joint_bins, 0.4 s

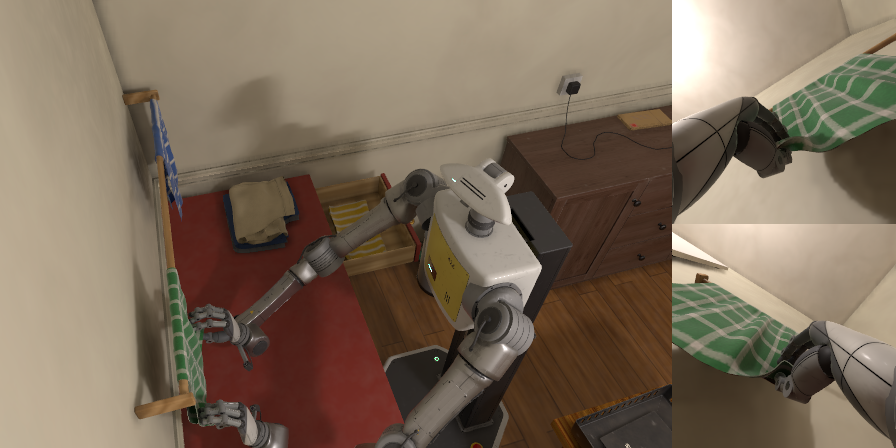R joints 48 14 -43 41 -125 -76 161, 801 -59 1088, 93 11 36, -35 -4 93, 18, tips 18 43 129, 24 71 133, 6 82 134, -11 86 132. L joints 44 27 -44 47 -121 -75 166, 802 182 1091, 93 -9 35, 35 -3 -93, 9, tips 19 -48 126, 24 -67 132, 6 -79 133, -12 -85 132. Torso joints 765. Base. Camera 644 762 2328, -19 -65 -74, -96 27 0

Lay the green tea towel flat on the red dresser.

129 126 128 123 127 125 131 104 128 132 128 128 123 128 128 121 128 128 124 128 128 126 127 123 127 125 130 71 126 152 136 129 115 132 128 123 130 128 130 128 128 128 128 128
